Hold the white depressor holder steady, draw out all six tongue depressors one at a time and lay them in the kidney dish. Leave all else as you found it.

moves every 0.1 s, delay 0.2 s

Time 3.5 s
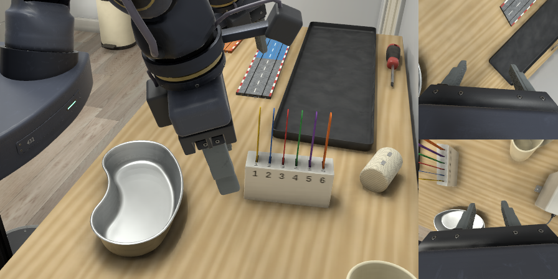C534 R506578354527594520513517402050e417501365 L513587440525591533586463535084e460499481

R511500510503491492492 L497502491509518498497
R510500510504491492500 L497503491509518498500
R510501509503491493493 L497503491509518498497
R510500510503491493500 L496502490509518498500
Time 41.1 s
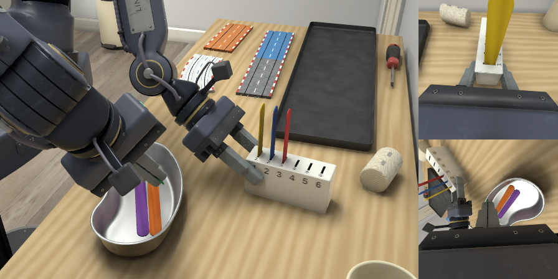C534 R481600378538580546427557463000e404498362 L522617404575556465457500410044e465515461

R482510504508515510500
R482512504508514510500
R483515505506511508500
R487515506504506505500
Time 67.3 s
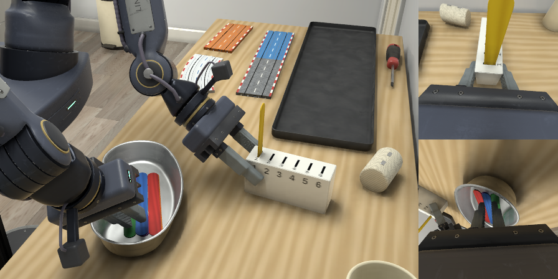C534 R474617381536580548410543495012e408504356 L522617404575556465457500410044e465515461

R509482502494487487500
R509485502494486487500
R509487503494486487500
R510487503494486486500
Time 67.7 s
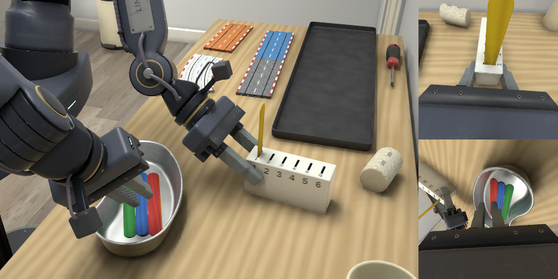C534 R477609381540578548419555480012e404502357 L522617404575556465457500410044e465515461

R510488503494486486500
R511488503494486486500
R511489503495487487500
R511489504495487486500
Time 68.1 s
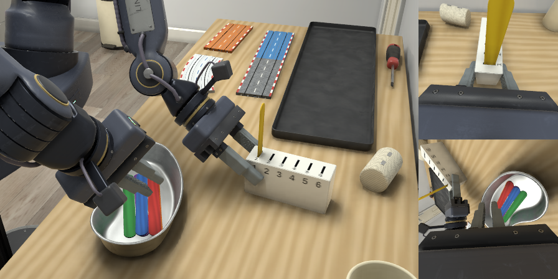C534 R482604382545574550437566459012e402503355 L522617404575556465457500410044e465515461

R511490504494486486500
R511490504494486486500
R511490504494486487500
R511491504494487487500
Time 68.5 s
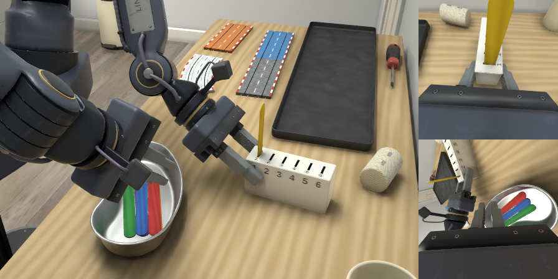C534 R487600383549569553460572443012e401505353 L522617404575556465457500410044e465515461

R512491505494487486500
R512491505494486486500
R512492505494486487500
R512492505494487487500
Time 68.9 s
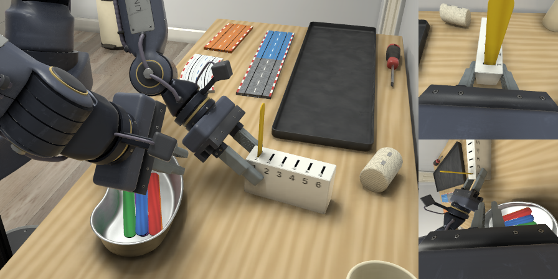C534 R491596384551565557486572432012e402508349 L522617404575556465457500410044e465515461

R511492505494487486500
R511492505495486486500
R512493505495486486500
R512494506494486487500
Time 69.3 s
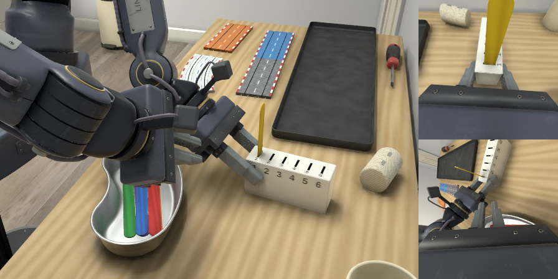C534 R497593386551560562513565425012e404512346 L522617404575556465457500410044e465515461

R512494507494487487500
R512493507494487486500
R511494507494487486500
R511494507494486486500
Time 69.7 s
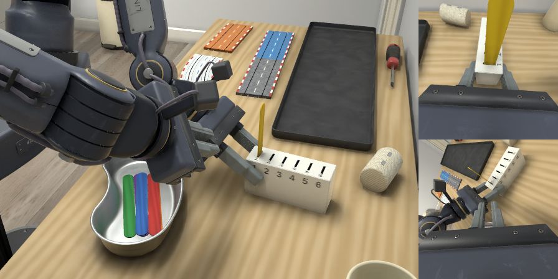C534 R502591388549556567539554426012e407518343 L522617404575556465457500410044e465515461

R511495508494486487500
R511495508494487487500
R511495508494487486500
R511496508494487486500
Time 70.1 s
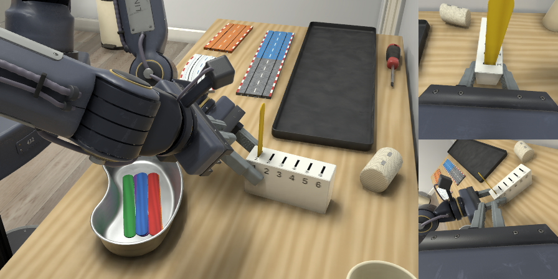C534 R507589390546553571562538432012e411523341 L522617404575556465457500410044e465515461

R510496509494487487500
R510496510494486487500
R511497511495486487500
R511498512495487487500
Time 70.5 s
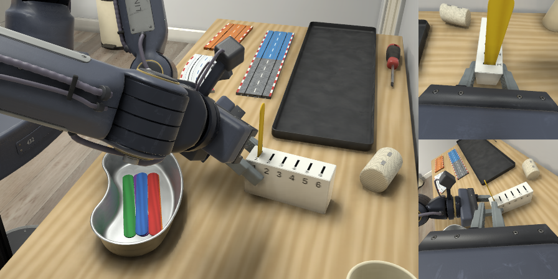C534 R511588393542551575580519443012e416528340 L522617404575556465457500410044e465515461

R510499515496491490500
R509500515497494494500
R506500511498497497500
hold
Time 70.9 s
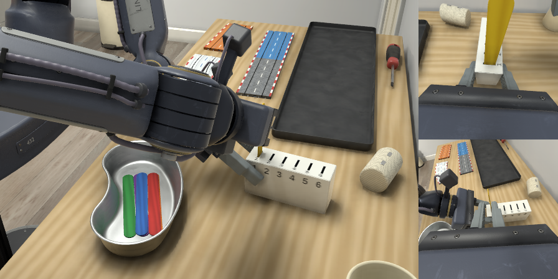C534 R516588398537550578590502456012e422532341 L522617404575556465457500410044e465515461

hold
R499499501
R499499503
R502503508
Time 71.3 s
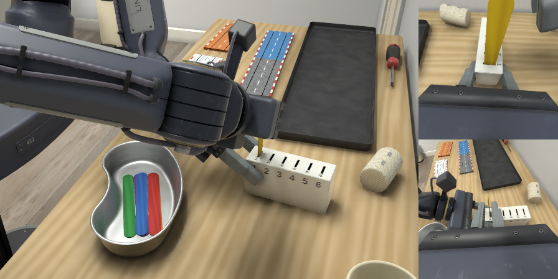C534 R517588400537550578591500458012e423532341 L522617404575556465457500410044e465515461

R505507514
R506508514
R504505511
R502503507
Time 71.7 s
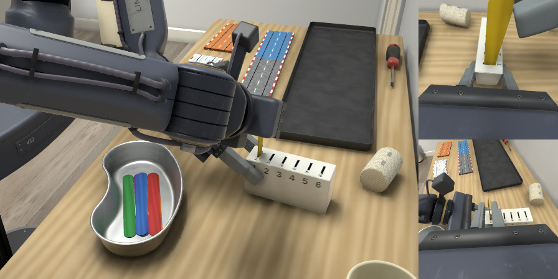C534 R519590404537550578591500458012e425534342 L522617404575556465457500410044e465515461

hold
R500500502
hold
R499499501500500499488
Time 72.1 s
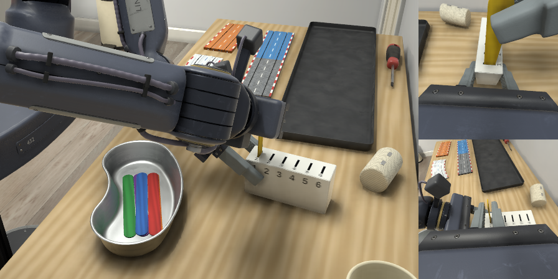C534 R520591405537550578590500457012e427535343 L522617404575556465457500410044e465515461

R499499501
R499499501500500500500
hold
hold
hold
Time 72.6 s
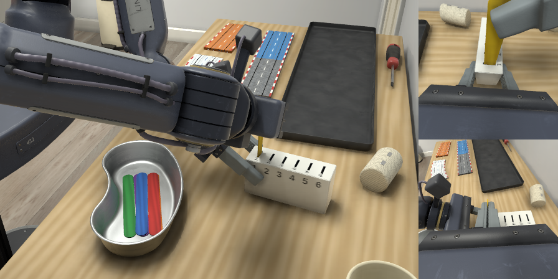C534 R520591405537550578591500457000e426535342 L522617404575556465457500410044e465515461

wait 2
R499491501
R499481501
R499469501
R499463499
R499464487
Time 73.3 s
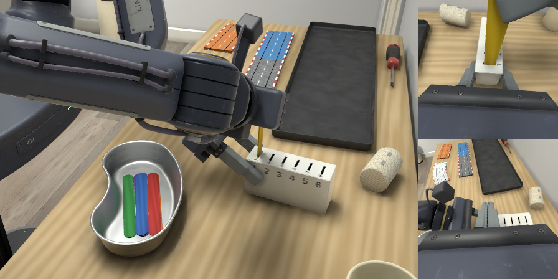C534 R520585405537550578590500457000e425531343 L522617404575556465457500410044e465515461

R497472474500500501500
R492488466501504504500
R486500466502507509500
R484508476503510513500
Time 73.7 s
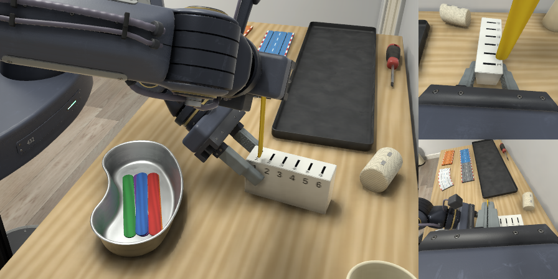C534 R518573396537550578590502456000e420526344 L523617404575556465457500410044e465515461

R486507483504512515500
R488506489504513516500
R488505490504513516500
R487506492504513515500
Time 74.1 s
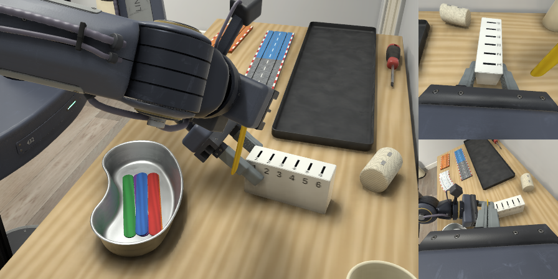C534 R512577387539554574577525441000e415522343 L522617404575556465457500410044e465515461

R486507492504513515500
R486506492503513515500
R485506493503513515500
R486506494504514515500
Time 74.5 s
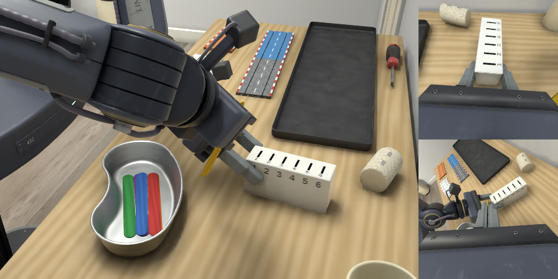C534 R507579384541558571560541432000e410517345 L522617404575556465457500410044e465515461

R486507495504514514500
R485507495503514514500
R485506496503514514500
R484507496504514514500
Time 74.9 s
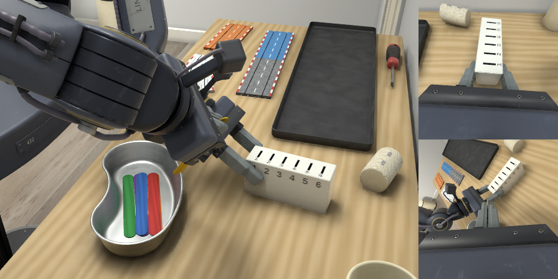C534 R502582381542562566536555425000e406512348 L522617404575556465457500410044e465515461

R484507496504514514500
R484507497504515514500
R485507498504515514500
R484508498504515514500
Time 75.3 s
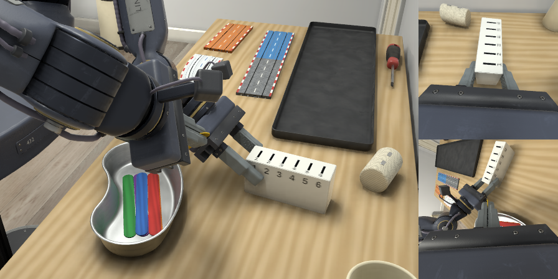C534 R495586379543567561508564424000e403507351 L522617404575556465457500410044e465515461

R485507498504515513500
R484507500504515513500
R484508500504515513500
R485508500504515513500
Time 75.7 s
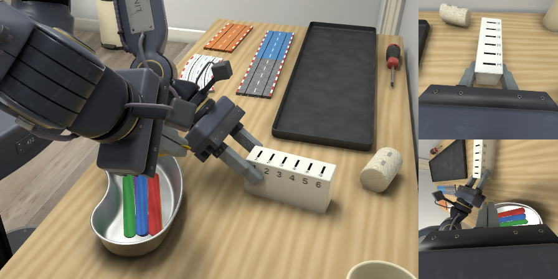C534 R489589378542571556479568430000e400503355 L522617404575556465457500410044e465515461

R485508500504515513500
R485509500504515512500
R484509501505515512500
R485509502505515512500
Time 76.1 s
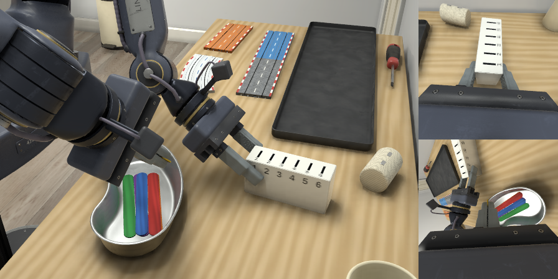C534 R483593378541575552452566442000e399500358 L522617404575556465457500410044e465515461

R485509502505516512500
R486510502505516512500
R486511502506516512500
R487511503506516512500
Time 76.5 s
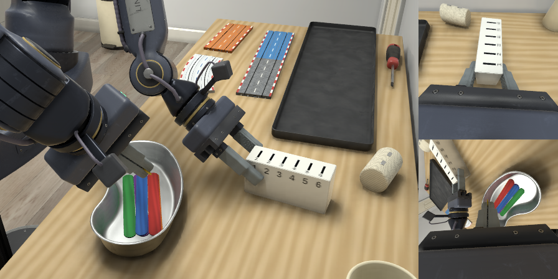C534 R477597378539578549431560460000e398498360 L522617404575556465457500410044e465515461

R488511504506516512500
R489513504506515511500
R489516505507514511500
R492518505505511508500
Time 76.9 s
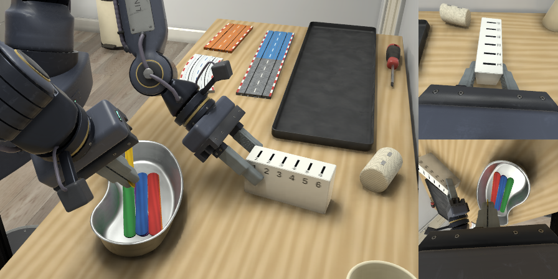C534 R473602379537580548415549483000e399498361 L522617404575556465457500410044e465515461

R495519504503508505500
R497512503502504503500
R499504501
hold
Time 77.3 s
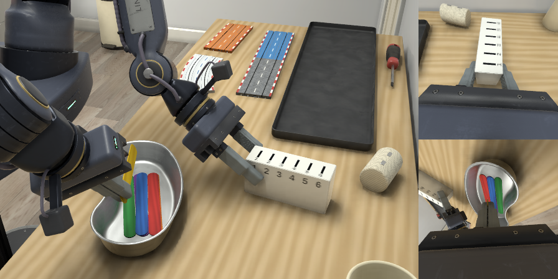C534 R470609381535580548409542496000e402500359 L522617404575556465457500410044e465515461

hold
R499512501
R499523501
R500526502
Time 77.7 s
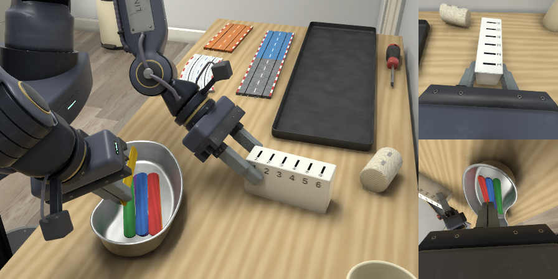C534 R470611381535580548409542496000e403501358 L522617404575556465457500410044e465515461

R500518501
R499512501
R499506501499500500512
hold
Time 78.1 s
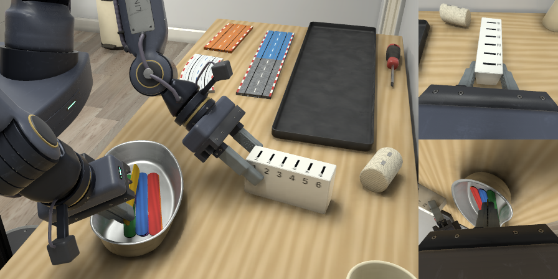C534 R471620381535580549409542496000e407507353 L522617404575556465457500410044e465515461

hold
hold
hold
hold
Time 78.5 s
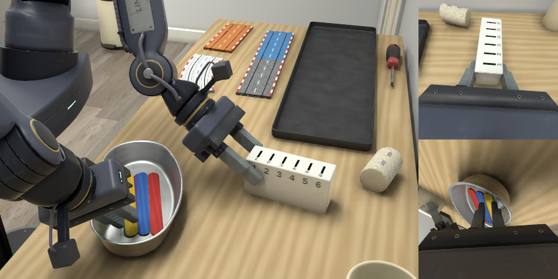C534 R471620381535580548409542496012e407507353 L522617404575556465457500410044e465515461

R499490500
R499480500
R498467500500500499500
R498459499500500499508
R496454496 L499499500499498500500
